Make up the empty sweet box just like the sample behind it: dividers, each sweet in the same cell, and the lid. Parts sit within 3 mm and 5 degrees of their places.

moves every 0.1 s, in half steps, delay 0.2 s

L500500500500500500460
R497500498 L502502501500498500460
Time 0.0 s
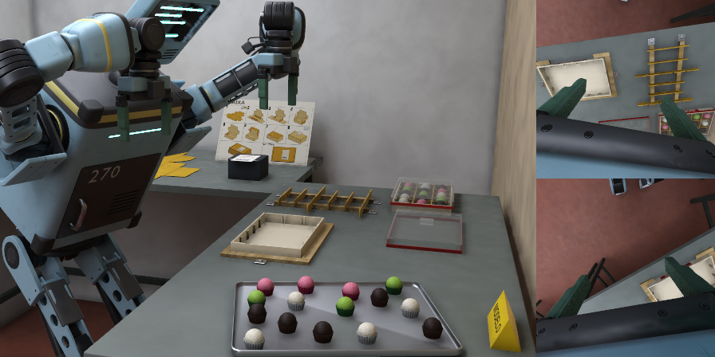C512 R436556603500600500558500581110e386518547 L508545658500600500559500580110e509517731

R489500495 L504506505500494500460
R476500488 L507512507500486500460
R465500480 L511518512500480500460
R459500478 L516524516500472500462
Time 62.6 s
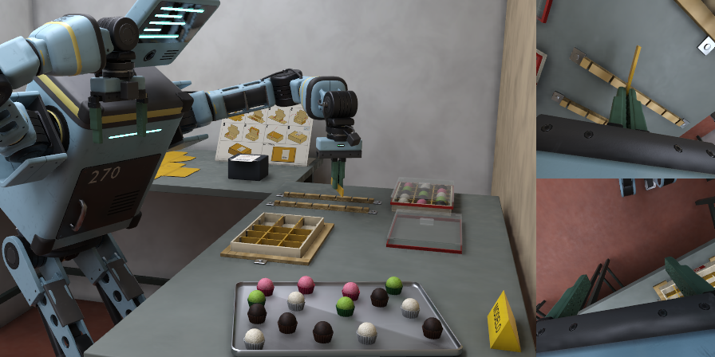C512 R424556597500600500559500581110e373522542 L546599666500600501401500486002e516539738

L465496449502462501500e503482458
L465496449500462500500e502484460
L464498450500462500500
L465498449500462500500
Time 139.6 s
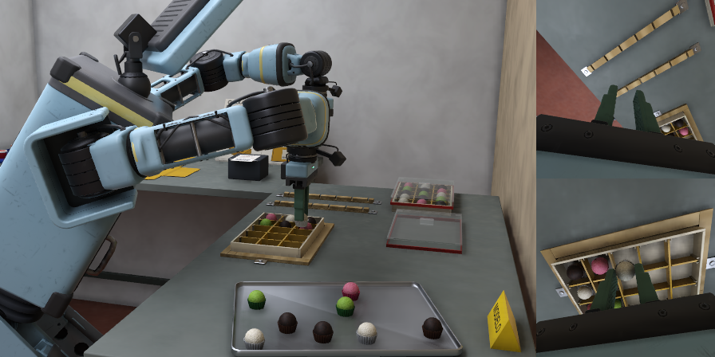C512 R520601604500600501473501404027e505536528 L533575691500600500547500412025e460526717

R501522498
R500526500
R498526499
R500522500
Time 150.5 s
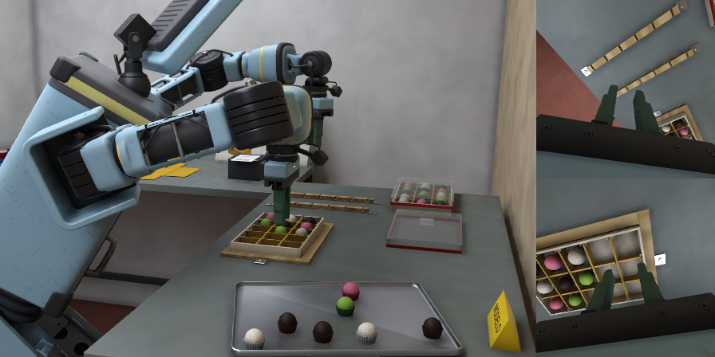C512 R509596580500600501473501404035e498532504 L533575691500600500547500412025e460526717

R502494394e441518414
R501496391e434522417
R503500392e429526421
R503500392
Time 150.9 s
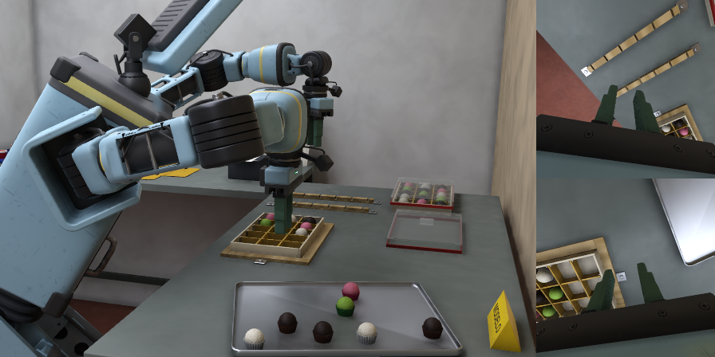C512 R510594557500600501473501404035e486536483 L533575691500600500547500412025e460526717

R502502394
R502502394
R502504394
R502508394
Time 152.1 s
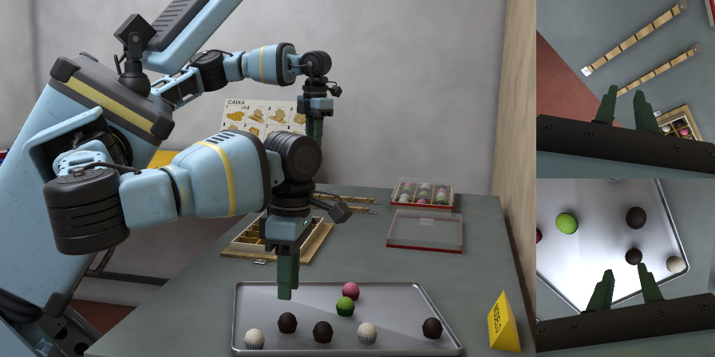C512 R511600491500600501473501404035e444557454 L533575691500600500547500412025e460526717

hold
R500500500
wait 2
R500506500
R498516499
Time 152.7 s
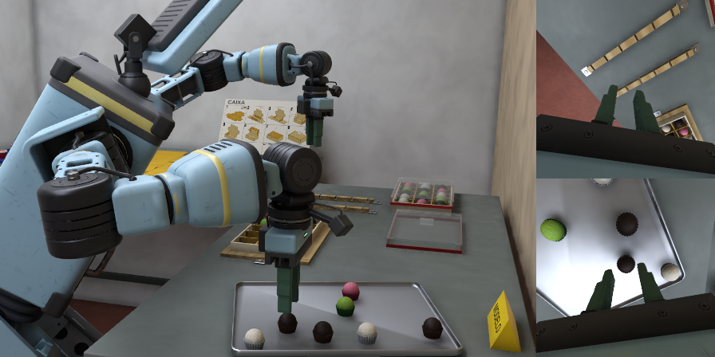C512 R511603489500600500473500404035e442558454 L533575691500600500547500412025e460526717

R498522499
R500524500
R499520502
R500512500
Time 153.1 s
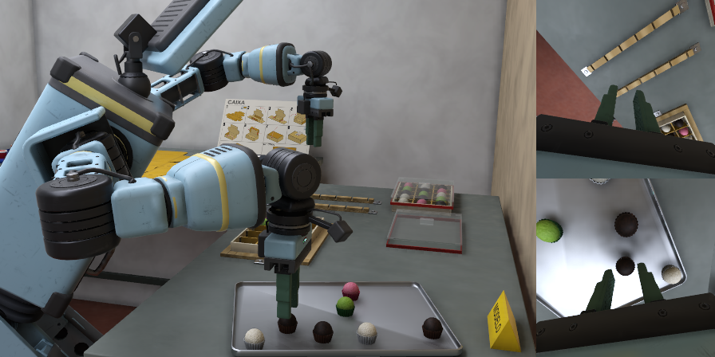C512 R511606488500600500473500404035e442558454 L533575691500600500547500412025e460526717

R500504500
hold
R500500500500500500497
R500500500500500500496
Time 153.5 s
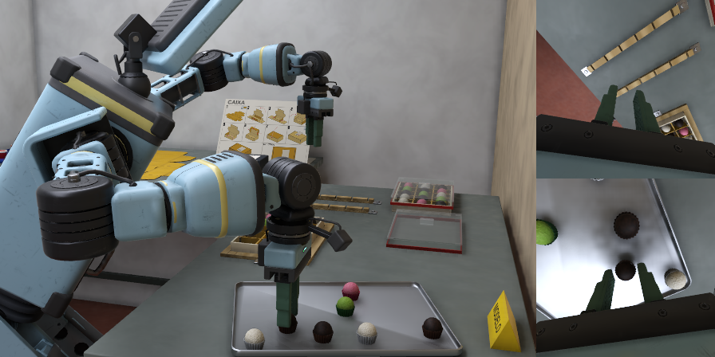C512 R511609489500600500473500404035e442558454 L533575691500600500547500412025e460526717

hold
R500500500500500500497
hold
R500500500500500500497
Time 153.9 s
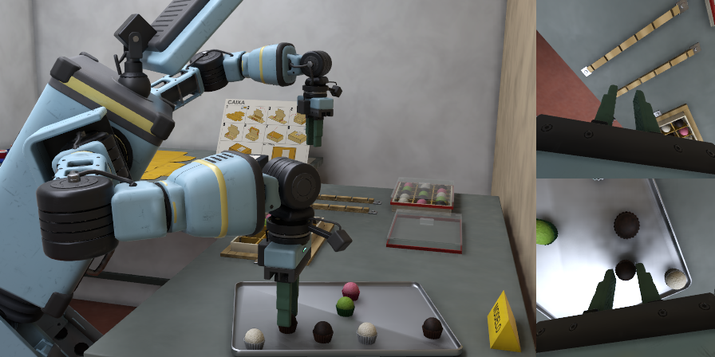C512 R511609489500600500473500404031e442558454 L533575691500600500547500412025e460526717

hold
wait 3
R500490500
R499476502
R499460512
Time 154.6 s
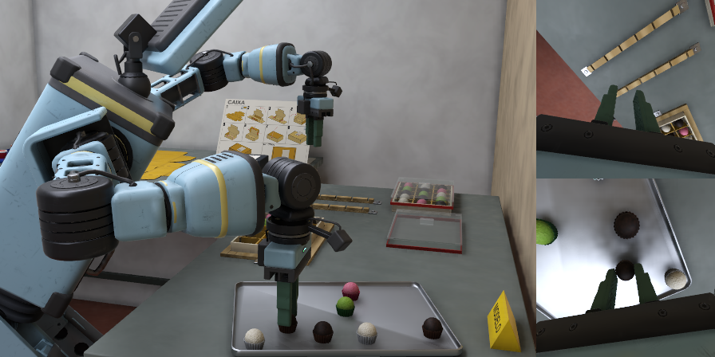C512 R511609489500600500473500404026e442558454 L533575691500600500547500412025e460526717

R498450528
R494454557
R490464584
R490474598e550468516 Le500500500
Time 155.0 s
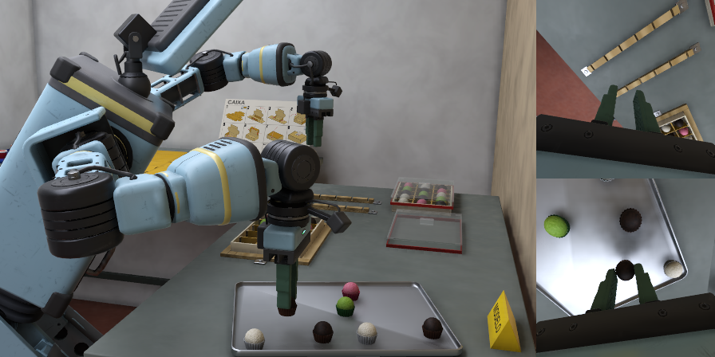C512 R511601491500600500473500404026e443557454 L533575691500600500547500412025e460526717

R490482601e556460522
R490484601
R489488602
R488490604
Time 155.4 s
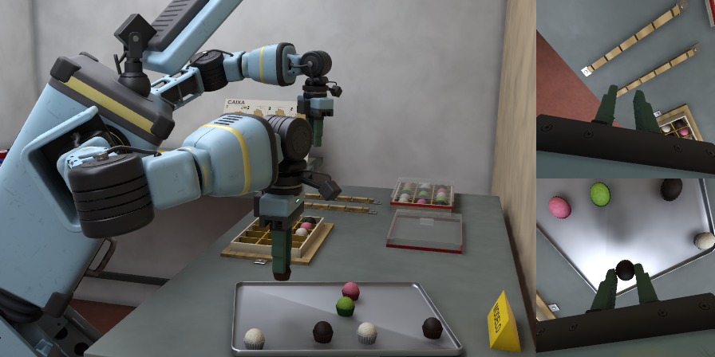C512 R508595511500600500473500404026e454551458 L533575691500600500548500412025e460526717

R488492604
R490494605e571458555
R491494604e570456564
R489494602e568462570
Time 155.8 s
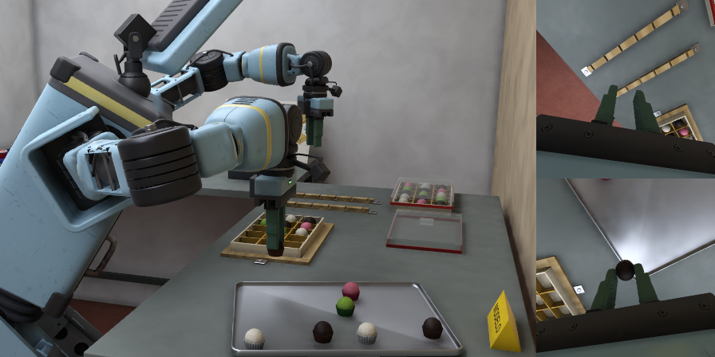C512 R506593534500600500473500404026e469542466 L533575691500600500547500412025e460526717

R489498602e565464578
R489498602
R491500604
R490502605
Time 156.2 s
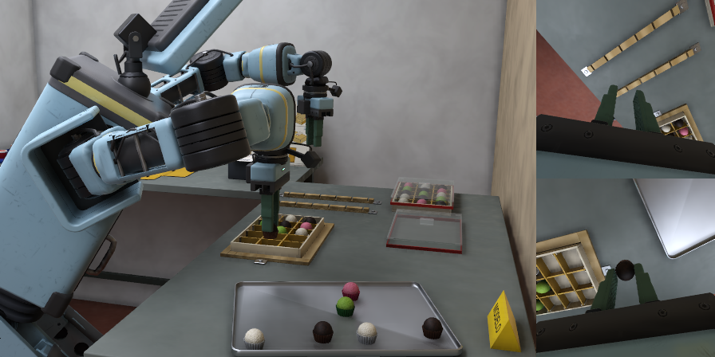C512 R503592557500600500473500404026e484533482 L533575691500600500547500412025e460526717

R488504604
R488506604e538480602
R491508604
R490510601
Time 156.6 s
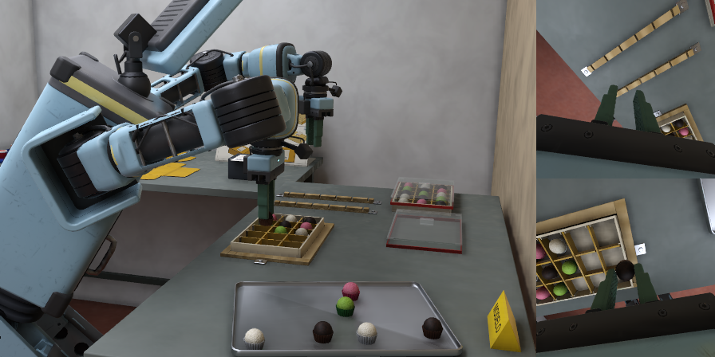C512 R501592579500600500473500404026e496529502 L533575691500600500547500412025e460526717

R489516595
R491522579
R493526559
R497526532
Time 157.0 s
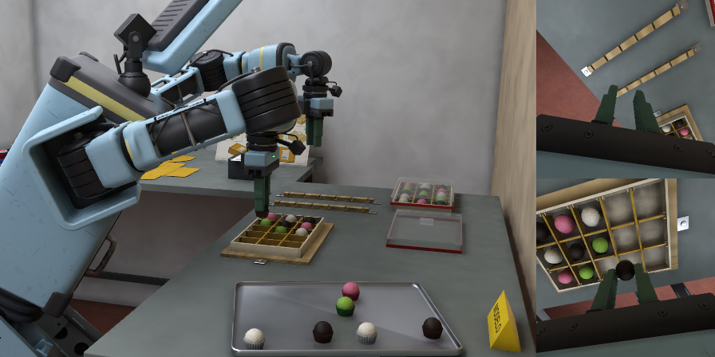C512 R498595601499600500473500404026e502527525 L533575691500600500547500412025e460526717

R500522510
R502514501
hold
R500500500
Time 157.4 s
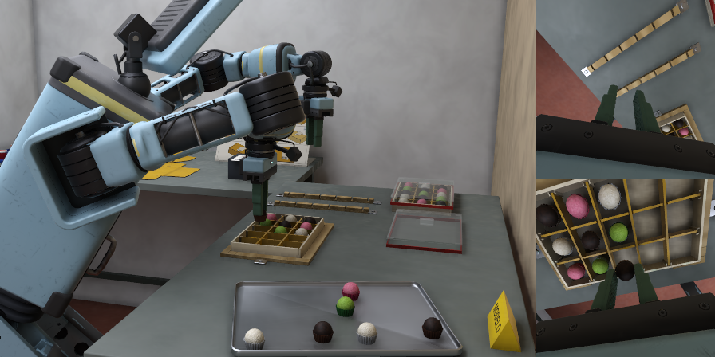C512 R497601610499600500473500404026e504531534 L533575691500600500547500412025e460526717

hold
hold
R498504499
R498512499
R498522499
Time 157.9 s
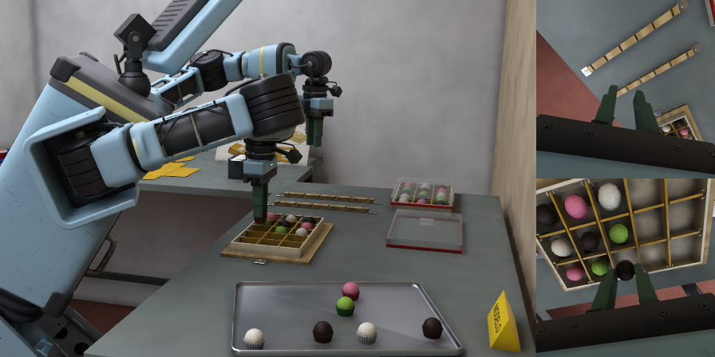C512 R497601610500600501473501404026e504531534 L533575691500600500547500412025e460526717

R498526499
R500526500
R500522500
R500514500
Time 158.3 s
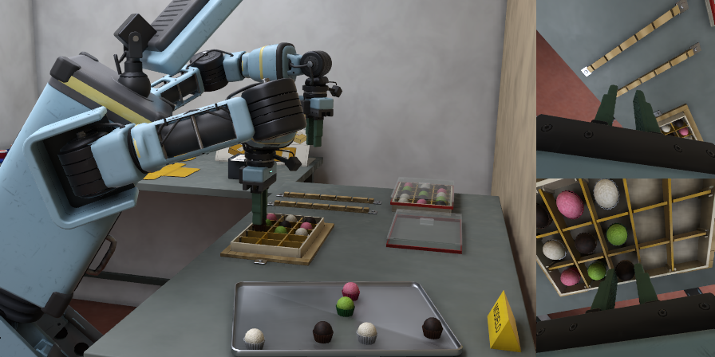C512 R497606610499600501473500404026e505532534 L533575691500600500547500412025e460526717

R500508500500500500504
hold
hold
hold
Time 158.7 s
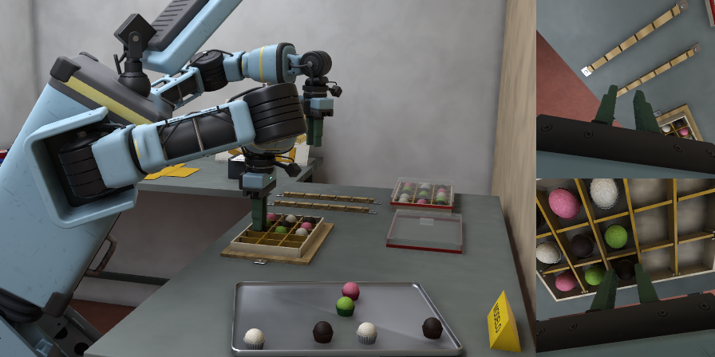C512 R497608610499600501473500404030e505534535 L533575691500600500547500412025e460526717

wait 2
R500490500e497488498
R502478497
R507464483
R513458465500500500505
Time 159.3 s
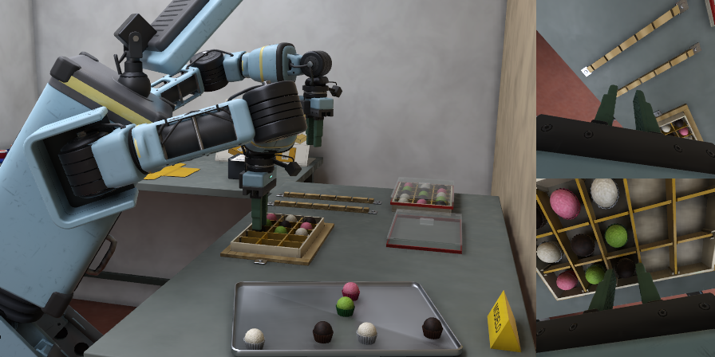C512 R497607609499600501473500404030e505534534 L533575691500600500547500412025e460526717

R521464439
R529472417
R534480407
R536484403e472496404
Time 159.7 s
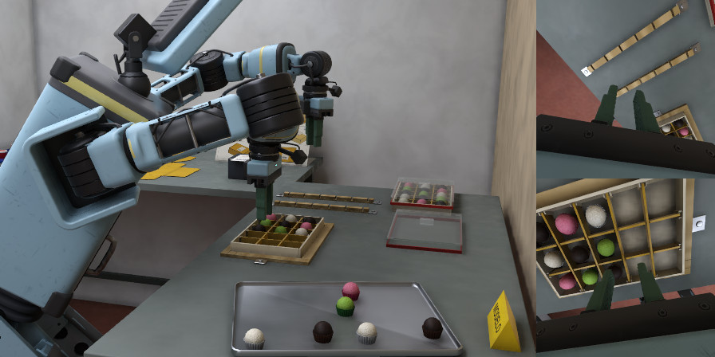C512 R501599600500600501473501404035e503530526 L533575691500600500547500412025e460526717

R535488402e468502409
R533490404e466510413
R533494404
R536494403
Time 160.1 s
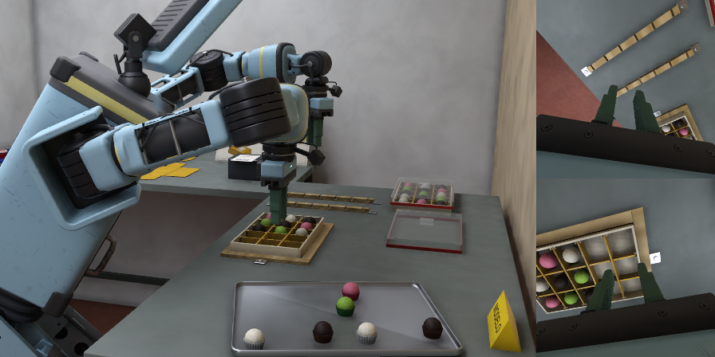C512 R508596579500600501473501404035e498530505 L533575691500600500547500412025e460526717

R535496405
R535498405
R536500403
R536500403e455516446
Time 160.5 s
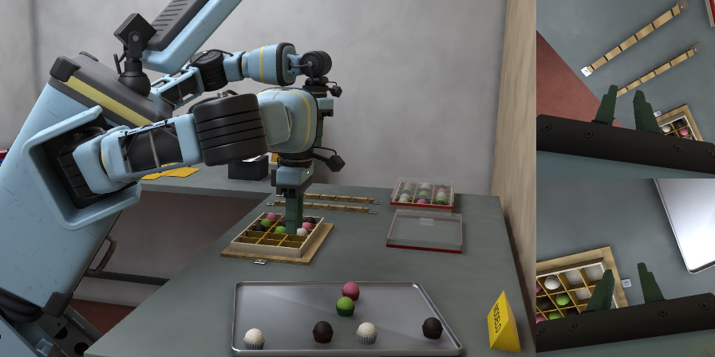C512 R516595558500600501474501404035e489534487 L533575691500600500547500412025e460526717

R533502404e458514456
R532504405e460518460
R535508405
R535510405
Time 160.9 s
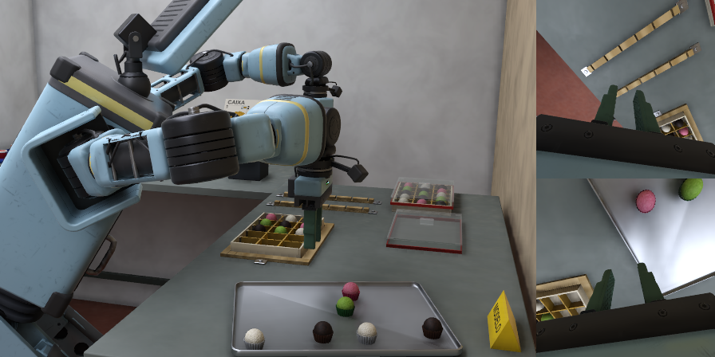C512 R524595536500600501473501404035e479539475 L533575691500600500547500412025e460526717

R534514407
R532516413
R526520428
R521524446
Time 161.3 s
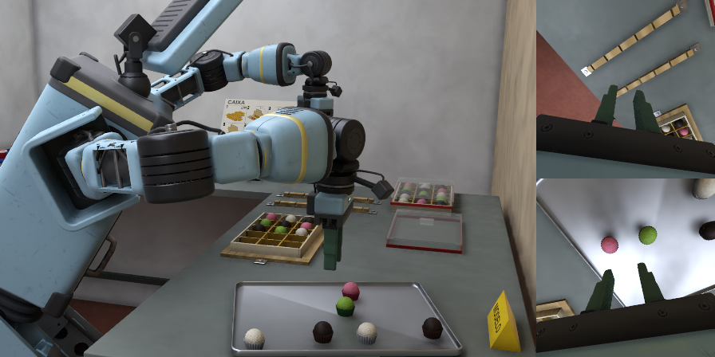C512 R531597516500600501473501404035e472544468 L533575691500600500547500412025e460526717

R513524468
R506520485
R501512496e500498500
R500504500e502496501
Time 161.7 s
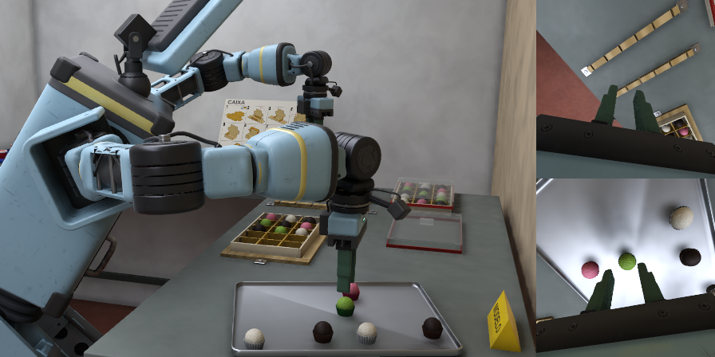C512 R535602505500600500473500404035e469547466 L533575691500600500548500412025e460526717

Re502498501
hold
R500502500
R498508499
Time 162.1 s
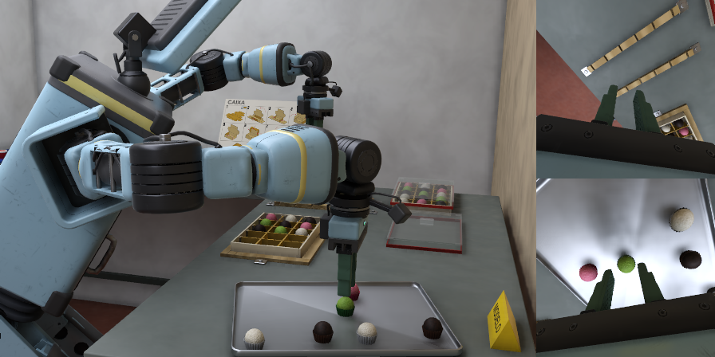C512 R535603505500600500473500404035e469547465 L533575691500600500547500412025e460526717

R498516499
R498522499
R498524499
R500520500
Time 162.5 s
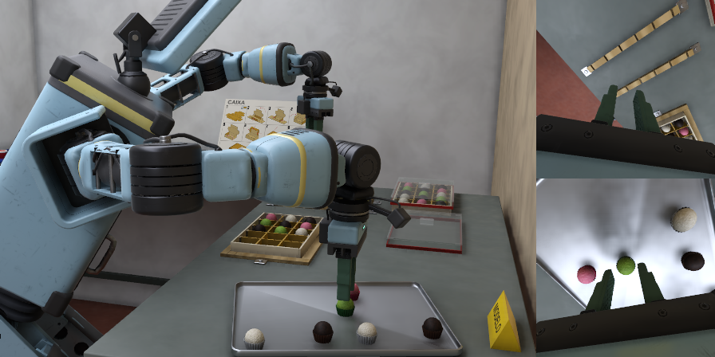C512 R535606505500600500473500404035e469548465 L533575691500600500547500412025e460526717

R500512500
hold
R500502500
R500500500500500500497
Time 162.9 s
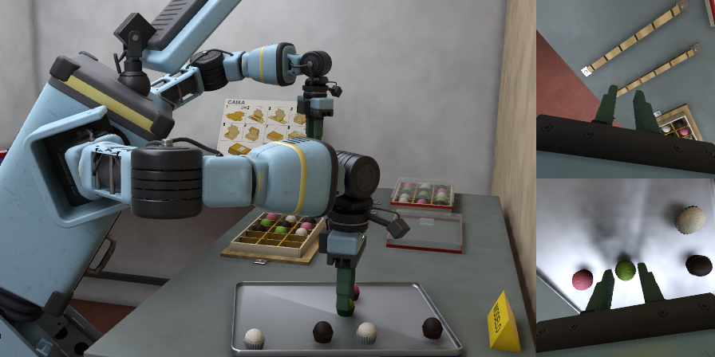C512 R535609505500600500473500404035e469549465 L533575691500600500547500412025e460526717

hold
R500500500500500500496
hold
R500500500500500500497
hold
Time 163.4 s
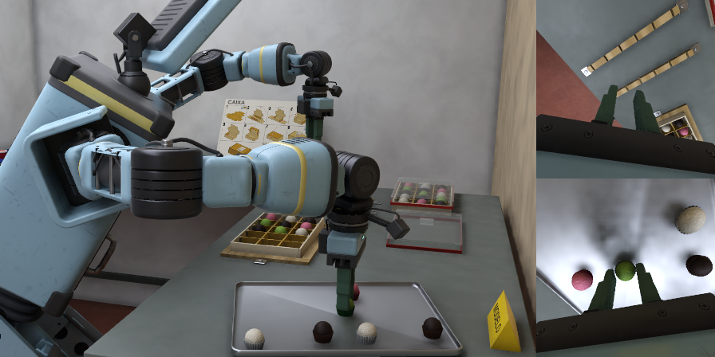C512 R535609505500600500473500404031e469549465 L533575691500600500547500412025e460526717

R500500500500500500497
hold
hold
R500500500500500500496
R500500500500500500509
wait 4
R500488500
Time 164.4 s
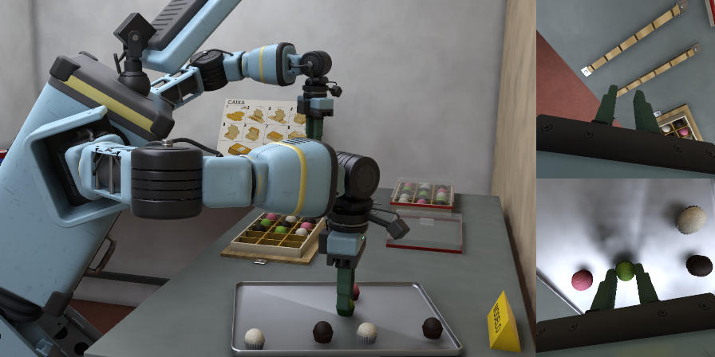C512 R535610505500600500473500404027e469549465 L533575691500600500547500412025e460526717

R500474503
R498460510
R494450525e507480507
R489454558e517476514
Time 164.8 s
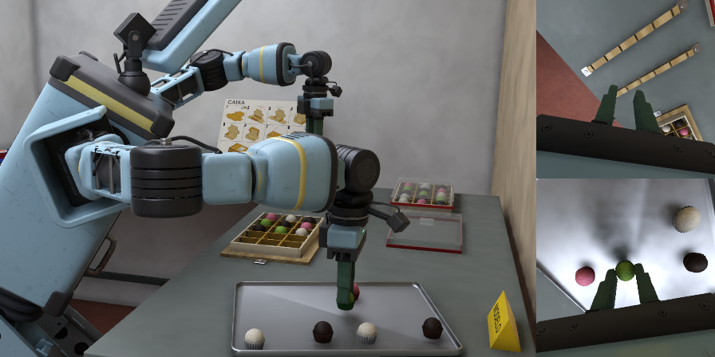C512 R535606505500600500473500404027e469548465 L533575691500600500547500412025e460526717

R483466586e529472525
R481476597
R480480601
R479486603
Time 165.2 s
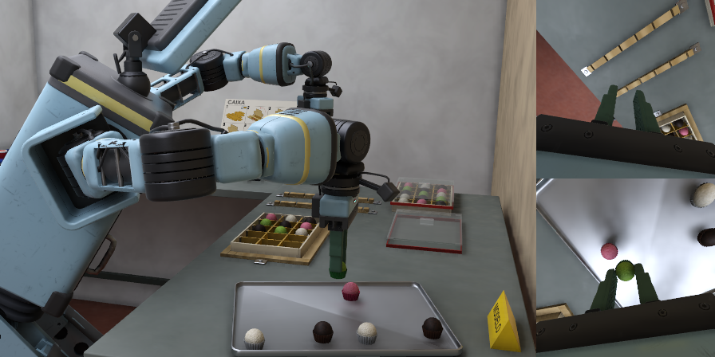C512 R532597519500600500473500404027e472544468 L533575691500600500548500412025e460526717

R479492603
R479492603e544470553
R481492604
R479496603
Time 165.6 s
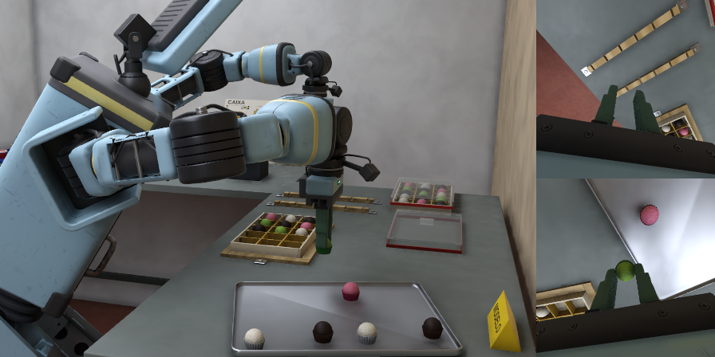C512 R528594542500600500473500404027e482539477 L533575691500600500547500412025e460526717

R479500603
R481500604
R480504601e538482578
R480508601
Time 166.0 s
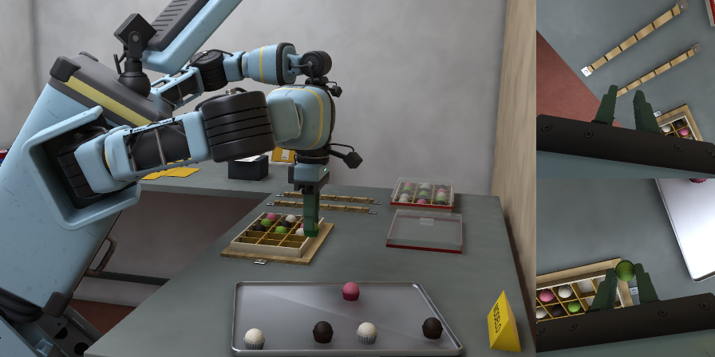C512 R523593564500600500473500404027e492534491 L533575691500600500547500412025e460526717

R482512595
R484520579
R489524558
R494524533
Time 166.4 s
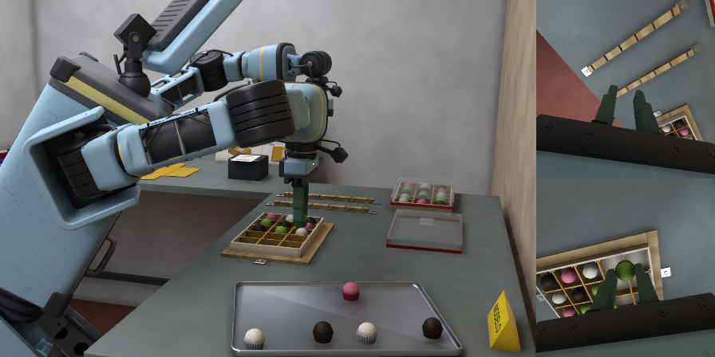C512 R519596586499600500474500404027e500531509 L533575691500600500547500412025e460526717

R499522512
R500514500
hold
R500500500
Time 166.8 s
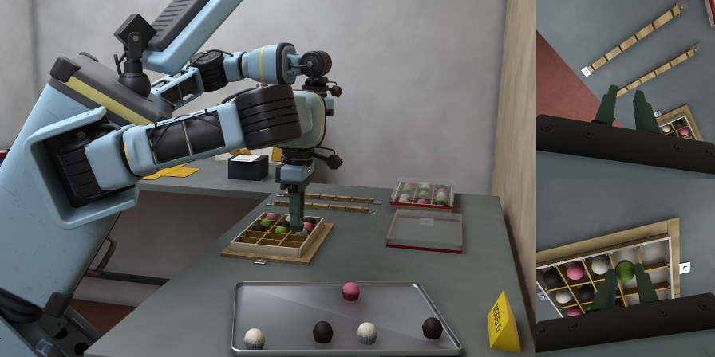C512 R517601592500600500473500404027e503533517 L533575691500600500547500412025e460526717

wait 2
R500506500
R500512500
R498520499
R498526499
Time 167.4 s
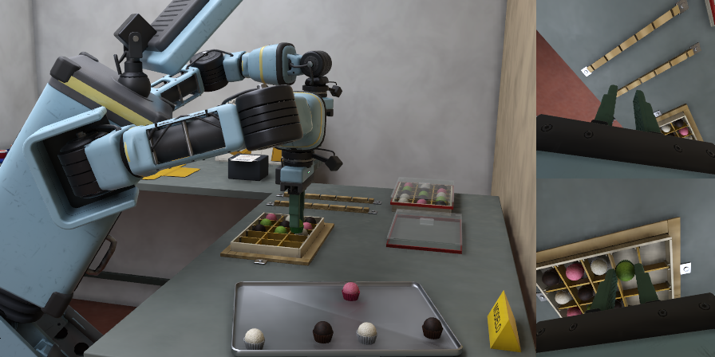C512 R517601592500600501473500404027e503534517 L533575691500600500547500412025e460526717

R500526500
R500520500
R500514500
R500508500500500500510
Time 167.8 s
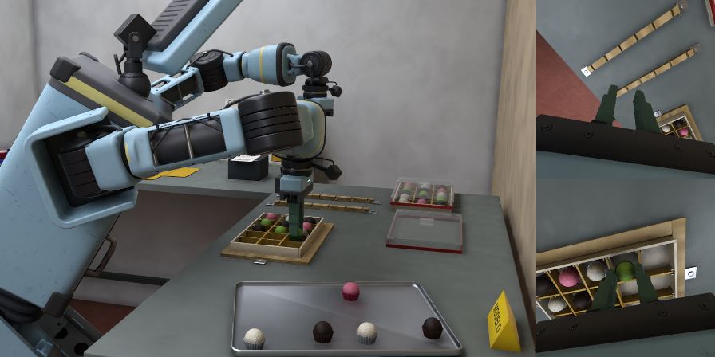C512 R517606592500600500473500404027e504537517 L533575691500600500547500412025e460526717

R500504500500500500504
hold
hold
hold
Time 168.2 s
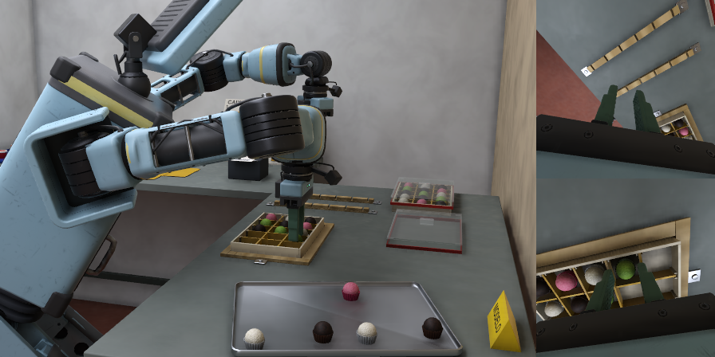C512 R517608592500600501473500404032e504538517 L533575691500600500547500412025e460526717

hold
R500490500
R500478497e494480498
R500464483e488474482
R502458462500500500504
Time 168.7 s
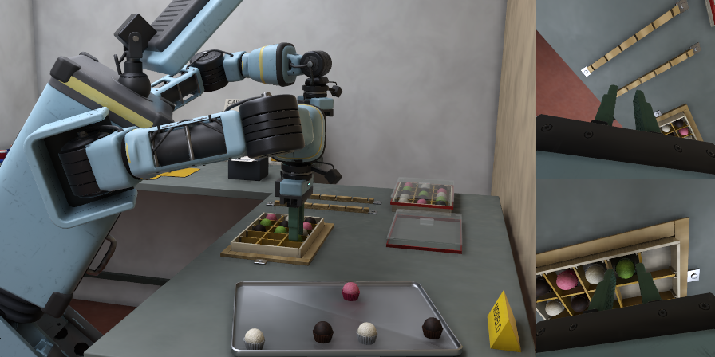C512 R517607592500600501474500404031e504537517 L533575691500600500547500412025e460526717

R504462435
R505472413
R506478401
R505484399
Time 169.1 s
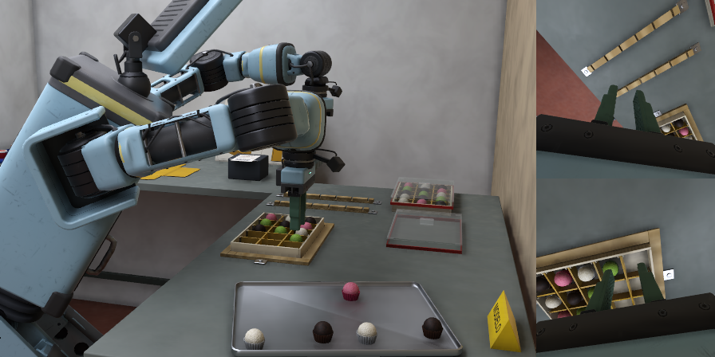C512 R518599581500600501473501404035e500533509 L533575691500600500547500412025e460526717

R505488399
R507492400e450508426
R508494398
R505494399
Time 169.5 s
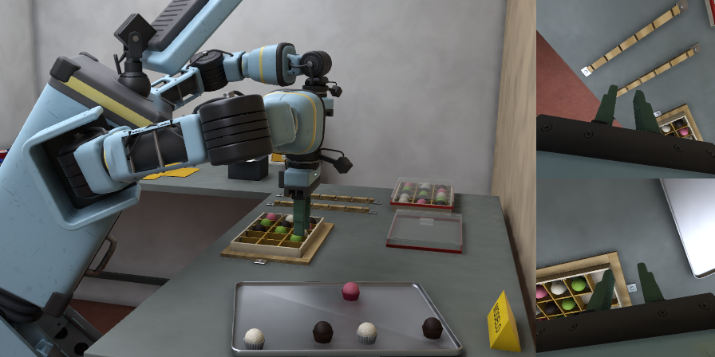C512 R519596559500600501473501404035e491535490 L533575691500600500547500412025e460526717

R505496399
R505498399
R506500397
R508500398e442522454
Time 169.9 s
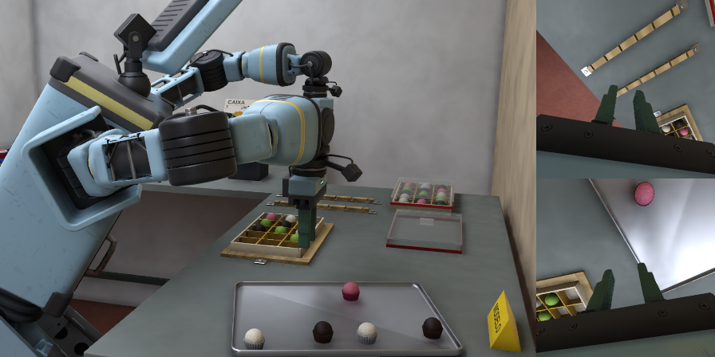C512 R521595537500600501474501404035e478539474 L533575691500600500547500412025e460526717

R507502400e444522461
R505504399e448526466
R505508399e451522473
R508510398
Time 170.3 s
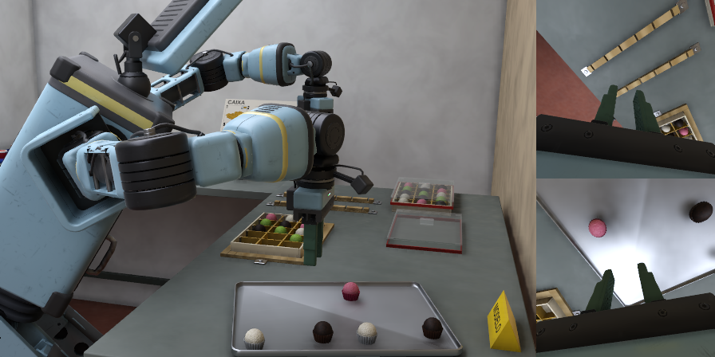C512 R522595514500600501473501404035e466545464 L533575691500600500547500412025e460526717

R507514400
R505516406
R504522422
R505524440
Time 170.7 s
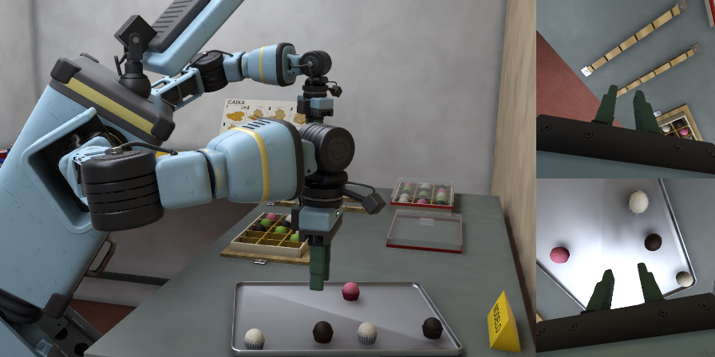C512 R524597492500600500473500404035e456550458 L533575691500600500547500412025e460526717

R503524465
R502520484
R501512496
hold
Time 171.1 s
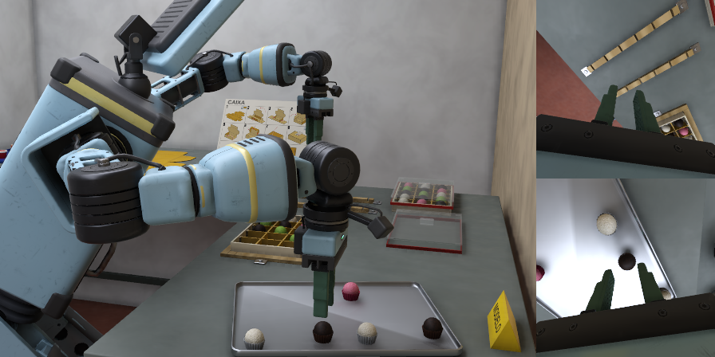C512 R524602481500600500473500404035e451554457 L533575691500600500548500412025e460526717

hold
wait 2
R500508500
R500516500
R500522500
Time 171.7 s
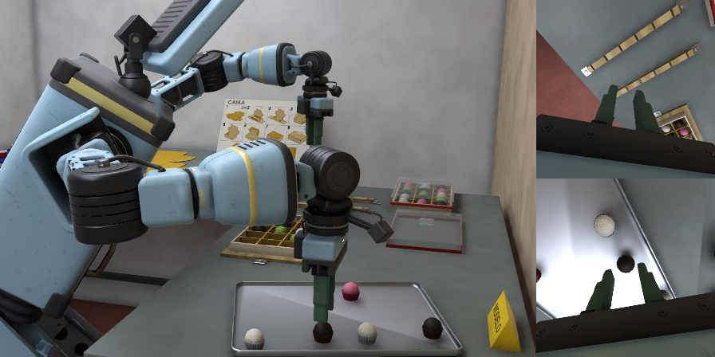C512 R524603481500600500473500404035e451554456 L533575691500600500547500412025e460526717

R500524500
R500520500
R500512500
hold
